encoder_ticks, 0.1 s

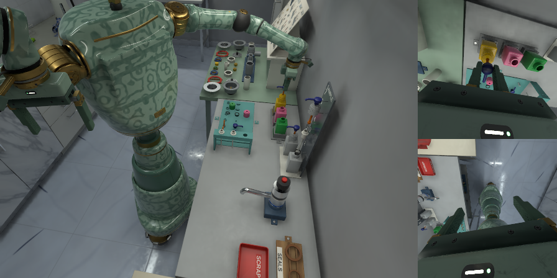R joints 158 78 -118 124 -118 147 -144, 278 -362 522, 0 1 -100, -72 -69 -1, 110. L joints 68 67 -82 56 118 -90 43, 423 600 177, -5 -3 -100, 49 -87 0, 23. Torso joints 457. Base. Camera 782 -453 880, -44 53 -72, 78 63 -1
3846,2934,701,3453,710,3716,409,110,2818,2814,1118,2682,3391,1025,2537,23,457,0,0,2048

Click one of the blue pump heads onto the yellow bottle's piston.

3845,2932,702,3453,712,3715,410,110,2813,2812,1118,2679,3390,1031,2533,12,457,0,0,2048
